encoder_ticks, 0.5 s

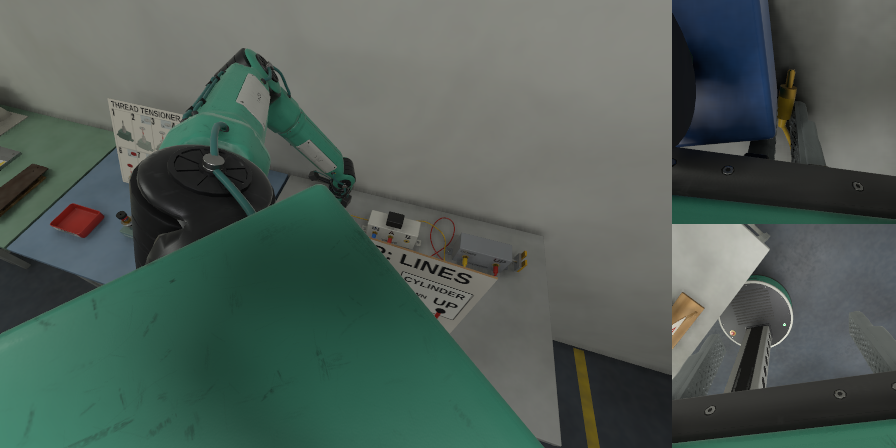R joints -24 132 34 114 -54 78 -139, 488 -309 596, 0 0 -100, 0 -100 0, 110. L joints 64 64 -123 77 -101 39 -40, 424 588 14, -7 14 -99, 91 41 -1, 12. Torso joints 917. Base. Head 57 56. Camera 94 61 846, 30 47 -83, 84 -54 0
1770,3552,2439,3344,1434,2931,472,110,2775,2771,651,2926,895,2495,1595,12,917,0,0,2048,2697,2682

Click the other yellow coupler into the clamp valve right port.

1768,3552,2438,3344,1433,2930,471,110,2865,2791,647,3005,868,2576,1571,0,918,0,0,2048,2697,2682
